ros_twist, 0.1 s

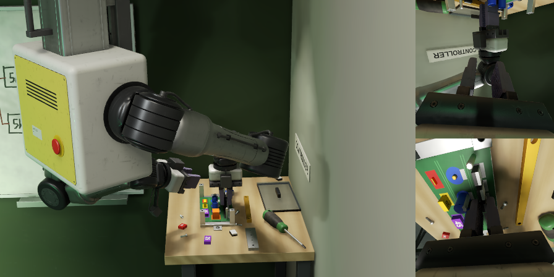R 488 103 39, 0 0 -100, 81 -59 0, 10. L 342 75 156, 92 10 -37, -2 98 21, 27. Base. Camera -624 -1296 884, 56 75 -34, 80 -61 -2

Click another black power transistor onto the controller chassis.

right_twist: {linear: {x: 0.000, y: 0.002, z: -0.004}, angular: {x: 0.00, y: 0.00, z: 0.00}}
right_gripper: {position: 0.022}
left_twist: {linear: {x: 0.000, y: 0.000, z: 0.000}, angular: {x: 0.00, y: 0.00, z: 0.00}}
left_gripper: {position: 0.028}
cmd_vel: {linear: {x: 0.000, y: 0.000}, angular: {z: 0.00}}
